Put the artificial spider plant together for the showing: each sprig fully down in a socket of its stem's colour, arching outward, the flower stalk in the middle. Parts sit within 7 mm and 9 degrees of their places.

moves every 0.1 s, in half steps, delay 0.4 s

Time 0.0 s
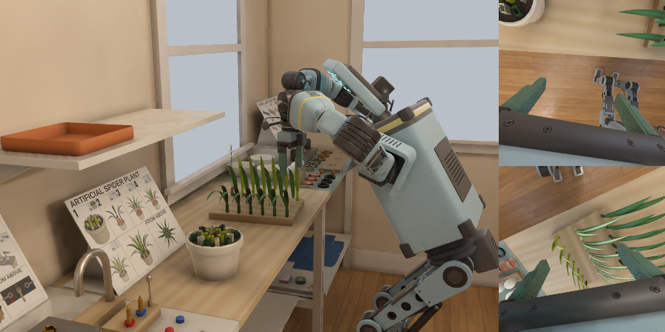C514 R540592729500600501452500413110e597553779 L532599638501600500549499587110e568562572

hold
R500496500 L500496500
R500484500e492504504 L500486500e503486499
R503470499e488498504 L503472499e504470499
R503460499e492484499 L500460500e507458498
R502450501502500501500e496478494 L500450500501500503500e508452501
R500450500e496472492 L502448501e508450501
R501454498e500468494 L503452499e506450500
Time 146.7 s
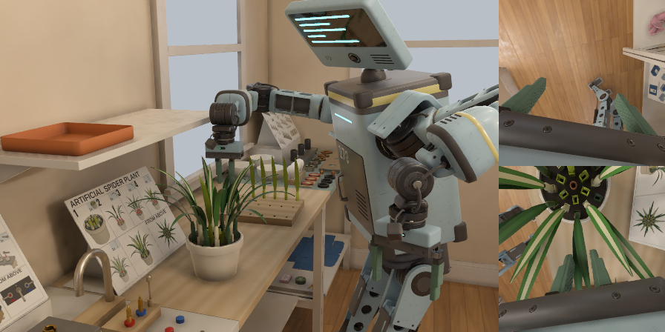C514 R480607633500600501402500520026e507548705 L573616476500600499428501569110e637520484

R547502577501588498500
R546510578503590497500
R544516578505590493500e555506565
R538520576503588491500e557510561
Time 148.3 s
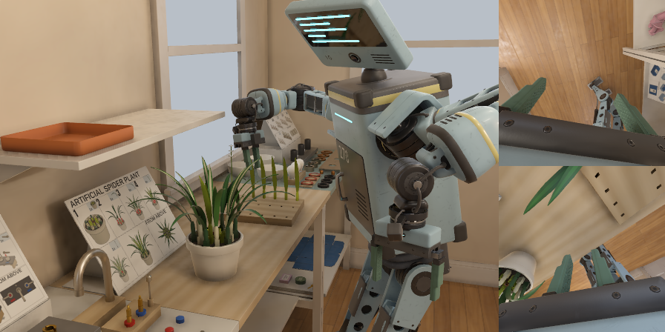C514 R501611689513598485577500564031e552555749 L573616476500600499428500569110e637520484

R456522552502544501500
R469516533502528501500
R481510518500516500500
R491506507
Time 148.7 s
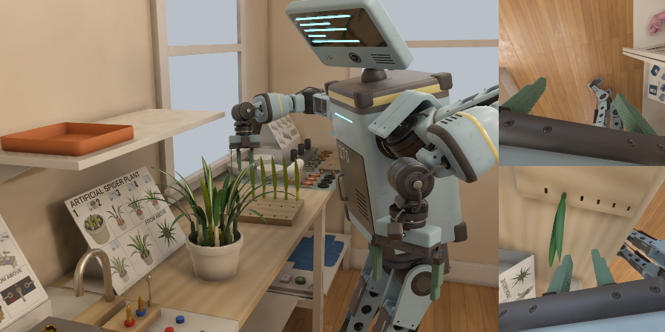C514 R493618708502597475600500508031e562558752 L573616476500600499428500569110e637520484

hold
R500500500502500501500
hold
hold
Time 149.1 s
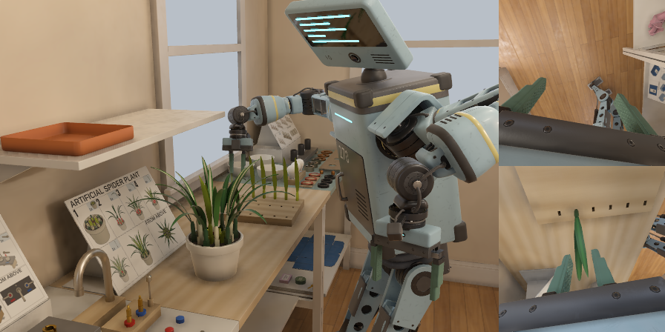C514 R485622716496597476599500484031e561559752 L573616476500600499428501569110e637520484

R499516496
R500532494
R500550489
R497560486
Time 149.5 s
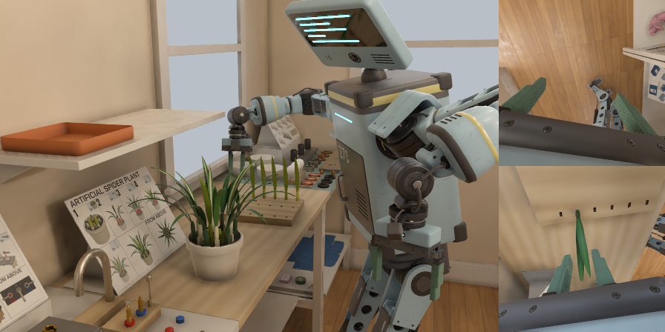C514 R485622716496597476599500483031e561559752 L573616476500600499428501569110e637520484

R497558486
R498548489e481500495
R498530493502502501500
R498512495
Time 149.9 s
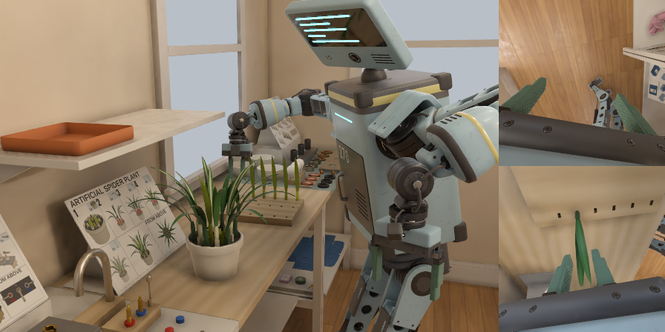C514 R485629715496597476599500483031e559559751 L573616476500600499428501569110e637520484

R501504498500500500500
hold
hold
R500500500500500500492
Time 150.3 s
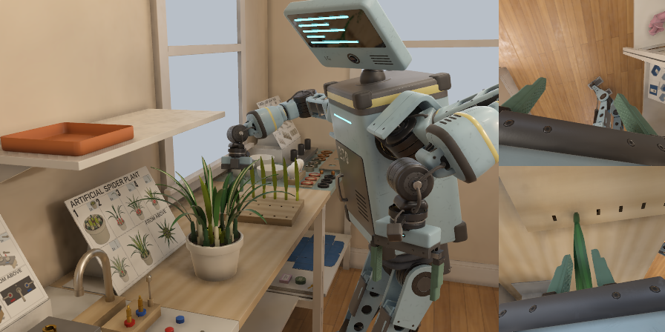C514 R484639712496597477598500483031e555560750 L573616476500600499428501569110e637520484

hold
R500500500500500500492
R500500500500500500492
hold
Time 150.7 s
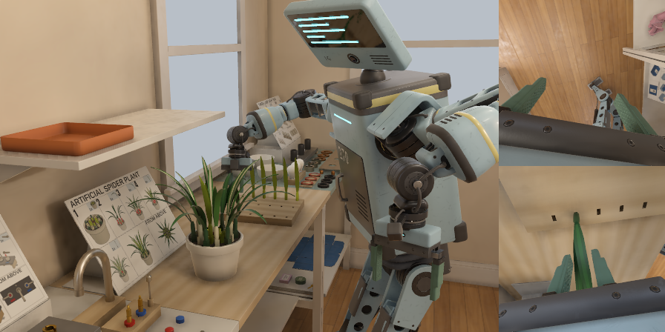C514 R484640712496597477598500483031e555560750 L573616476500600499428500569110e637520485

R500500500500500500493
hold
R500500500500500500493
R500498500
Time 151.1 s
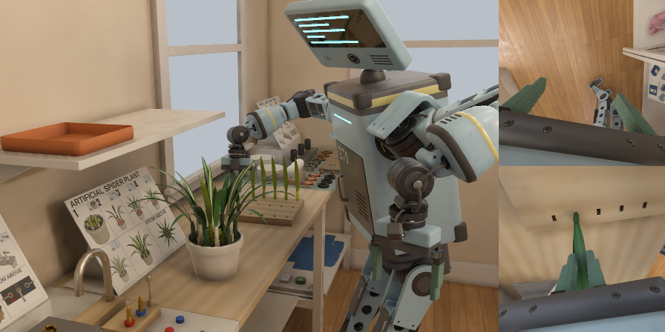C514 R484640712496597477598500483016e555560750 L573616476500600499428501569110e637520484

R500492500
R500484500
R500474500
R500468500
R500470500
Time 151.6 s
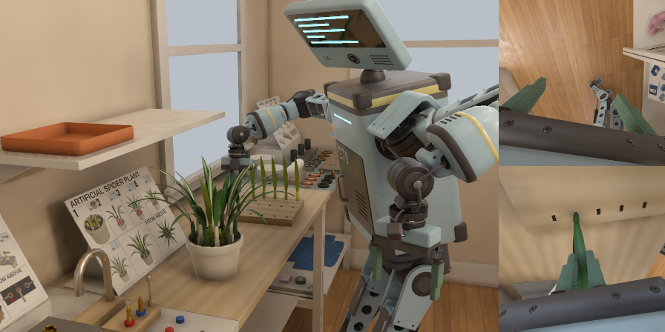C514 R485639712496597477598500483016e555560750 L573616476500600499428501569110e637520484

R500478500
R500486500
hold
hold
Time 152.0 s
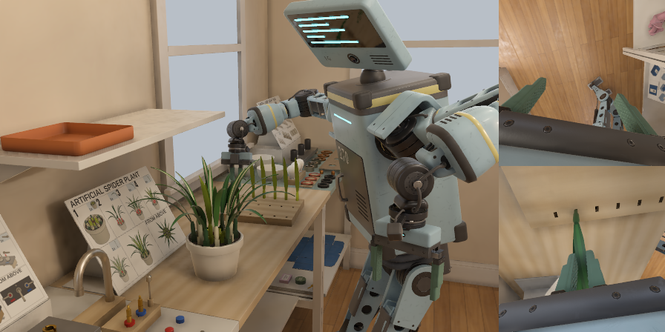C514 R485634712496597477598500483016e557560751 L573616476500600499428500569110e637520484

hold
R503490497500498500500
R506478494500494500500
R513464488500488500500
R521450482500482500500
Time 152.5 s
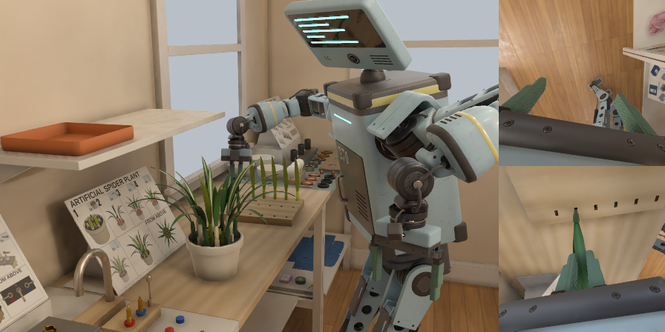C514 R485631712496597477598500483016e557559751 L573616476500600499428501569110e637520484

R530434470500472500500
R538424461498464499500
R537424456499460497500
R533430457501458498500
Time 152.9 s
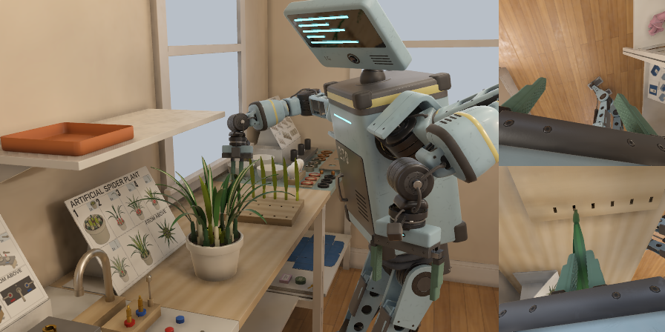C514 R486626710497597477599500487016e559559751 L573616476500600499428501569110e637520484

R530432451500452500500
R529428444498446499500
R526424435499436497500e453466483
R521426431500432500500
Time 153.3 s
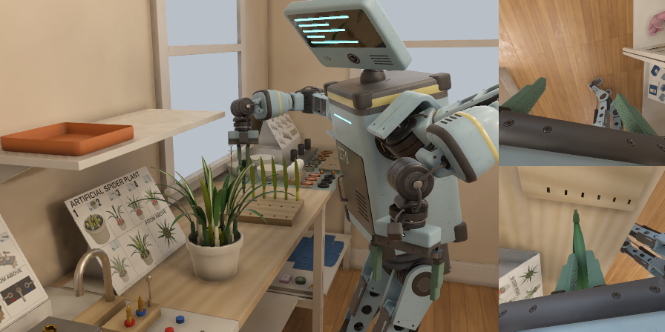C514 R494611703503597476599500512016e561557752 L573616476500600499428500569110e637520484

R513434435500434500500
R507448441499438497500
R501450439498434499500
R497450433498426499500e430456447
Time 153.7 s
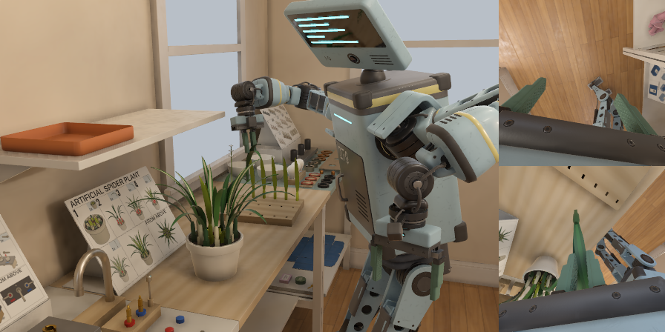C514 R500595691512597480586500552016e554553749 L573616476500600499428501569110e637520484

R489452424500418500500
R483458419500412500500
R476468419498410499500e430454413
R471476421498410499500e449432407
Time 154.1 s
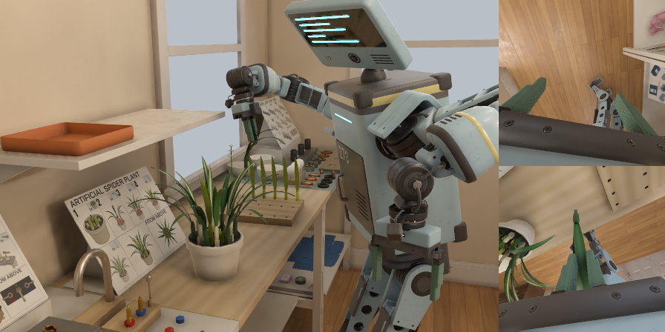C514 R502582677521597488549500587016e539544741 L573616476500600499428501569110e637520484

R464482423499410502500e461428403
R458490421499408502500e467438399
R452502421499408502500e471452398
R445510423499408502500e470476402
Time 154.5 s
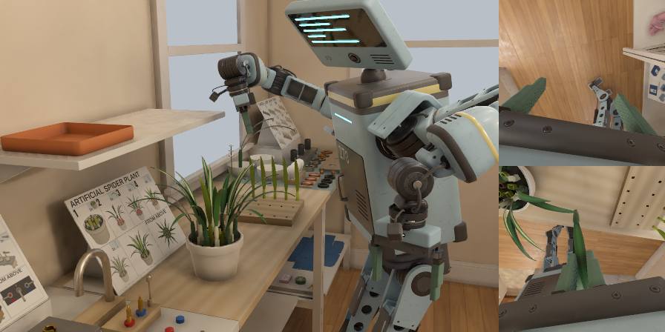C514 R498573660525597504485500599016e522534724 L573616476500600499428501569110e637520484

R439522427500408500500e464508410
R435532432500408500500e467524422
R431544439497408501500e471530434
R429552449497410501500
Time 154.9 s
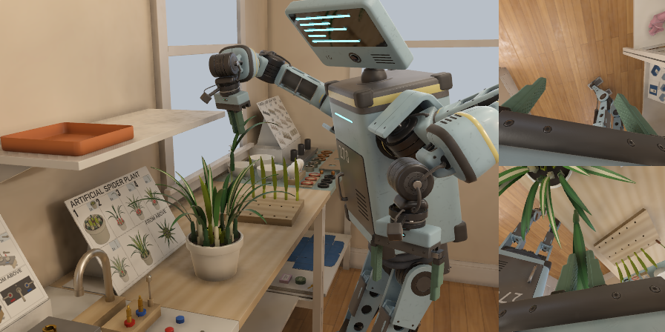C514 R489570642517597519424500566016e514520701 L573616476500600499428501569110e637520484

R435558463499418502500
R440558478499428502500
R446566491499438502500
R451572499497444501500
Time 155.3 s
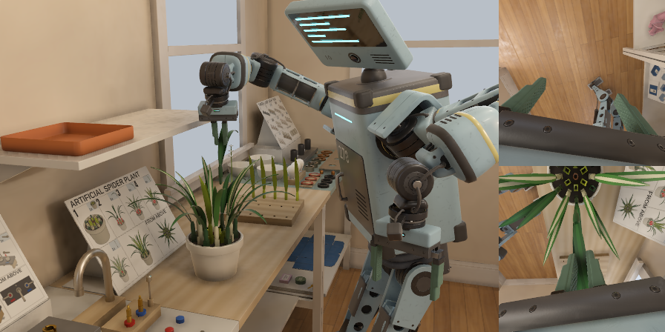C514 R475577627501597526400501501016e507524683 L573616476500600499428501569110e637520484

R459572507498456499500
R470566512500468500500
R481548510499480502500
R491530507499490502500
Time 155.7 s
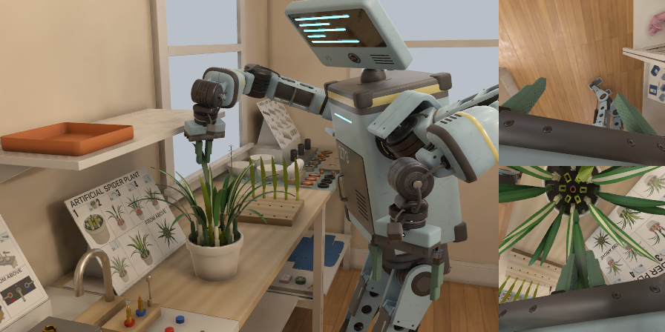C514 R462590620487597522415501447016e503533677 L573616476500600499428500569110e637520484

R496514505
hold
hold
hold
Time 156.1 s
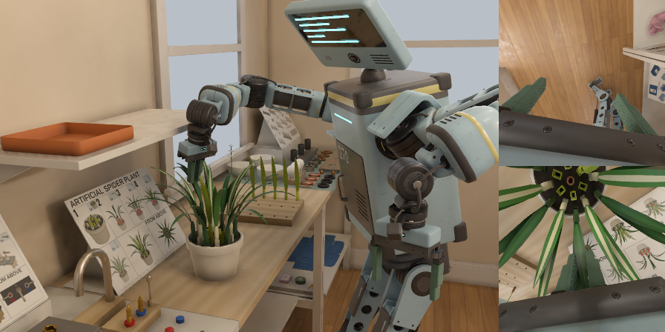C514 R455604622482597518432501427016e501541680 L573616476500600499428501569110e637520484

R502506501
R504514501
R502526501
R500534500
R500536500
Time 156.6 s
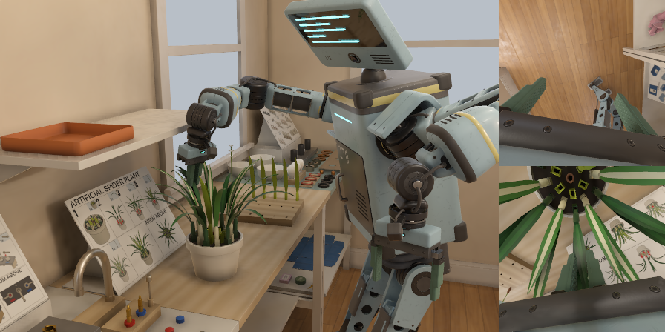C514 R455606622481597517433501426016e501542681 L573616476500600499428501569110e637520484

R500530500
R500518500
R500506500
hold
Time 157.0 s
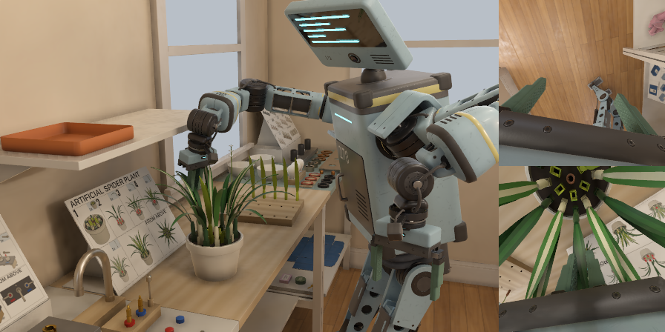C514 R455610623482597517433501426016e501544681 L573616476500600499428501569110e637520484

hold
R500504500500500500510
hold
hold
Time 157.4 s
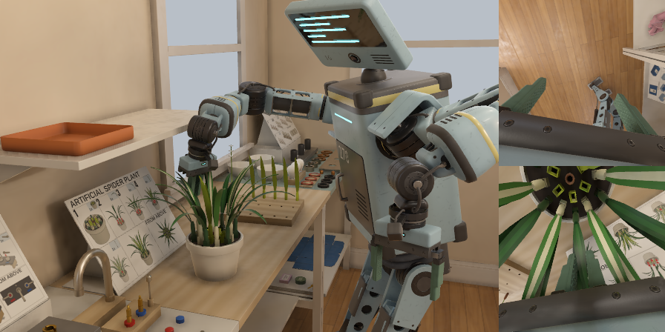C514 R455615623481597517433500426016e500546681 L573616476500600499428500569110e637520484

hold
R501490498
R503478499
R505462498500502500500
R506450500500504500500
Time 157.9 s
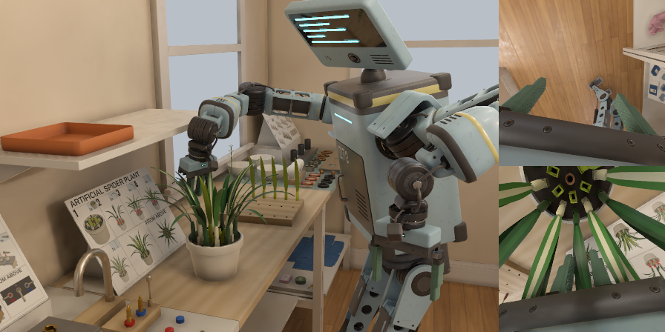C514 R455615623481597518433501426026e500547680 L573616476500600499428501569110e637520484

R514438503500516500500
R526428511501534498500
R540426525501554498500
R556432539500572500500
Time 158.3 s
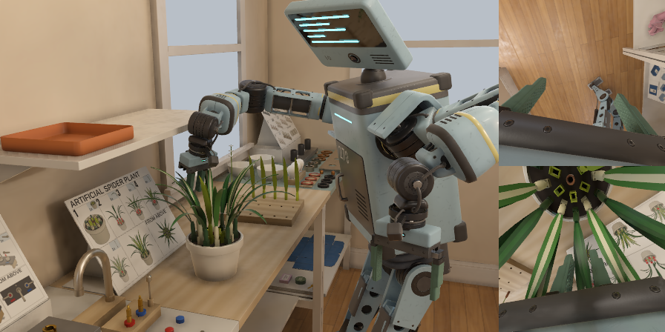C514 R456611622481597518433500426026e501544681 L573616476500600499428501569110e637520484

R566446558498586499500
R573462573498592499500
R577478587496594499500
R578492594494594498500e545490606
